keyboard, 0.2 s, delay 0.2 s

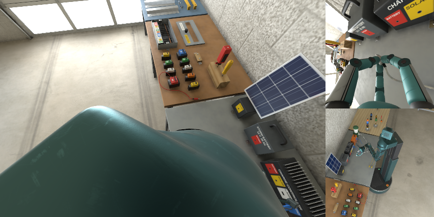R 412 626 -15, 37 58 72, -27 81 -52, 5, tips 0 -9 150, 10 6 150, -10 6 150. Base. Head 41 64. Camera 720, 0 90 44, 100 0 0

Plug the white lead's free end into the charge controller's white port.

> a1 s7 e1 z6 index 0 1 0 B 3 0 0.3
